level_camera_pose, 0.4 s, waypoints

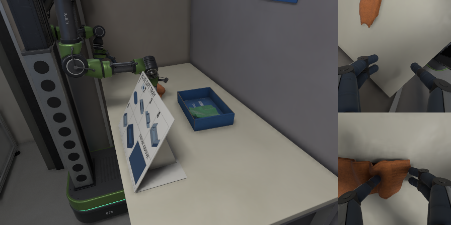R -106 603 1126, 0 100 2, -7 2 -100, 56, tips 0 -37 145, 12 36 147, -12 36 147. L -404 512 1369, 34 93 15, -59 34 -74, 66, tips 0 42 146, 12 -41 146, -12 -41 147. Base. Camera 625, -2 53 85, 100 4 0
R473651532500600502493502400056t500500500i500500500m500500500 L399628592534593515441534426066t500500500i500500500m500500500 B500500500

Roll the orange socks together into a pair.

R473651530500600501493501400056 L399628592534593515441534426067
